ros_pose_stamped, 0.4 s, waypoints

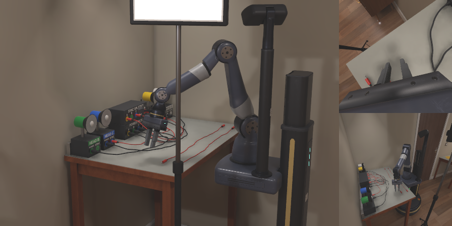R 407 315 881, 11 31 -94, 95 -30 1, 28. Base. Camera -654 2156 1563, 45 -86 -25, -89 -46 0
pose: {position: {x: 0.4071, y: 0.3152, z: 0.8812}, orientation: {x: -0.793, y: -0.585, z: -0.139, w: 0.093}}
gripper: {position: 0.0277}
base: {forward: 0.0000, left: 0.0000, turn_left: 0.000}

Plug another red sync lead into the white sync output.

pose: {position: {x: 0.3452, y: 0.2961, z: 0.8587}, orientation: {x: -0.705, y: -0.692, z: -0.113, w: 0.110}}
base: {forward: 0.0000, left: -0.0001, turn_left: 0.000}
